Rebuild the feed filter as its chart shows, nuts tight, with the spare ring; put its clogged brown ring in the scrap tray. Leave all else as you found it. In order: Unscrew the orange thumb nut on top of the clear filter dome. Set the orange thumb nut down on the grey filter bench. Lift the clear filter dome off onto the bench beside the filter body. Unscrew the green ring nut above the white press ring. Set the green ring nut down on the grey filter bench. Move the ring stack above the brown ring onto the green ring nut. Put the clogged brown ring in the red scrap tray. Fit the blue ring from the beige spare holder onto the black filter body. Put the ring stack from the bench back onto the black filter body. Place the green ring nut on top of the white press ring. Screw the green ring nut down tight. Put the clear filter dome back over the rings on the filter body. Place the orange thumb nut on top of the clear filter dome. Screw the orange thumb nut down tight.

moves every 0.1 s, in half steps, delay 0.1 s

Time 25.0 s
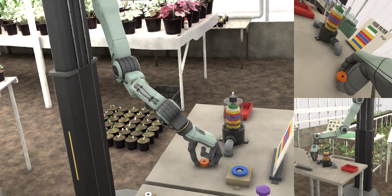C521 R537693572500600500600500499033t519528648i531580650m508580650r487551567e468617641

R502500501t500491500i500511500m500512500r500498506
R502486501t500486500i500516500m500513500r500497508
R503466504t500485500i500518500m500512500r500497508
R511442513500504500500t500493500i500508500m500507500r500499506
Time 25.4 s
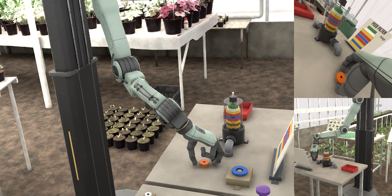C521 R537691572500600500600500499057t519517648i531595650m508592650r487549574e468617641

R521424523500510500500t501500500i500501500r500500504
R532416536500516500500t500503500i500497500r500501503
R539414545500520500500
R542414549500522500500r500500501
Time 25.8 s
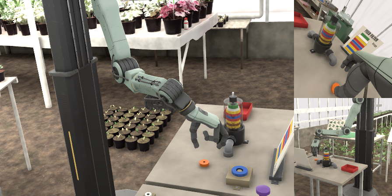C521 R542674578500600500599500490065t519514648i531599650m508597650r487548579e467620648

R543416550500524500500
R546420553502524501500
R549424555503524499500
R552430559501526498500
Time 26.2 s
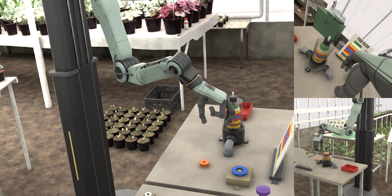C521 R552656589500600500596500472064t519515648i531598650m508597650r487548580e468622656

R554434563500528500500
R559440567500530500500
R560446566500530500500
R555460561502526501500
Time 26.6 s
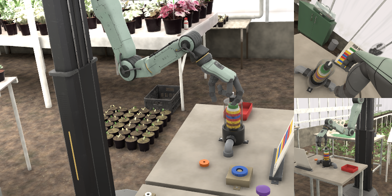C521 R564642603500600499587500451064t519515648i531598650m508597650r487548580e473622661

R547472552502522501500
R531494536500516500500
R515512518501508498500
R503512506501502498500
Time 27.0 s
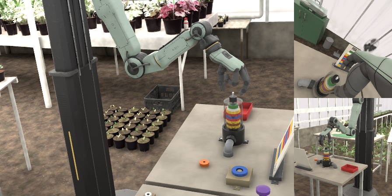C521 R573638613499600500579500438064t519515648i531598650m508597650r487548580e480621664

hold
R500500500500500500500
hold
R502504501t500502500i500498500m500499500
